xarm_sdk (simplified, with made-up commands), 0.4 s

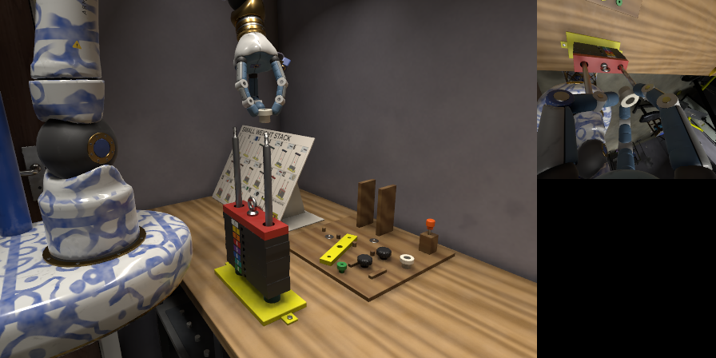R 383 -37 377, -12 -43 -90, -27 -85 45, 27, tips 0 -20 132, 20 8 151, -21 8 151. Base. Camera 21 -615 431, 52 81 -28, 84 -54 -3
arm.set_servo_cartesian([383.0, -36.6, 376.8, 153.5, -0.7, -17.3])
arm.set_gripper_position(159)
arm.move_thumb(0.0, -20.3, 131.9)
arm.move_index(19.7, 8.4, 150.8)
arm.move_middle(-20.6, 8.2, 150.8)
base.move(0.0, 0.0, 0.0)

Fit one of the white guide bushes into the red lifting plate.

arm.set_servo_cartesian([333.5, 6.7, 383.2, 153.3, -0.1, -20.9])
arm.set_gripper_position(69)
arm.move_thumb(0.0, -20.5, 132.6)
arm.move_index(7.7, 6.2, 147.0)
arm.move_middle(-8.7, 5.9, 147.2)
